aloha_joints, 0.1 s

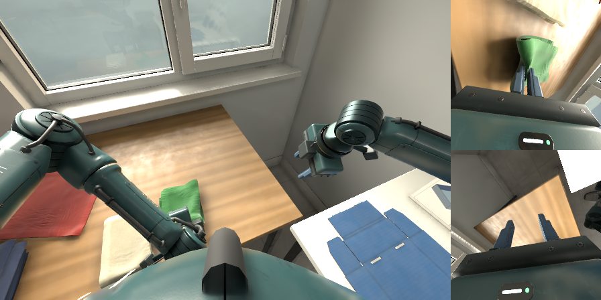R joints 57 56 -62 122 60 -84 -32, 446 -205 948, 34 11 -93, -94 -2 -34, 50. L joints 80 15 -131 124 31 -95 59, 345 117 816, 59 24 -77, 71 30 64, 8. Torso joints 421. Base. Head 0 46. Camera 110 0 1350, 70 0 -72, 0 -100 0
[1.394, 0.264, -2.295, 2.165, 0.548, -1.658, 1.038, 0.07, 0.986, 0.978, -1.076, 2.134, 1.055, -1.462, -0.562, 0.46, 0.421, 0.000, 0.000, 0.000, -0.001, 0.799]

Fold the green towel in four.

[1.328, 0.207, -2.322, 2.140, 0.500, -1.744, 1.102, 0.04, 0.986, 0.978, -1.076, 2.134, 1.054, -1.462, -0.562, 0.46, 0.421, 0.000, 0.000, 0.000, -0.001, 0.798]
